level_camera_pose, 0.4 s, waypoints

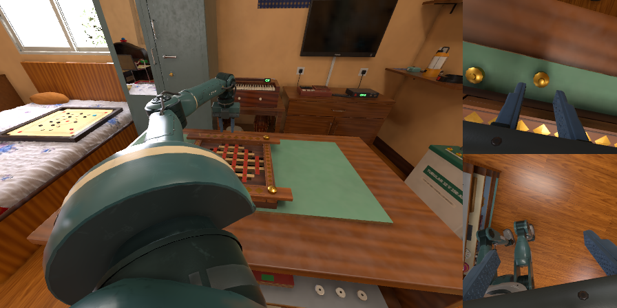R 427 88 -257, 0 100 0, 41 0 -91, 110. L -19 360 713, 2 99 11, 99 -1 -10, 37. Base. Head 66 35. Camera 1230, 0 57 82, 100 0 0
R607522186500600500541500409110 L495590428502599511599499490037 B500500500 E500500

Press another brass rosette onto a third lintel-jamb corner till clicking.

L495592428502599511599499489037
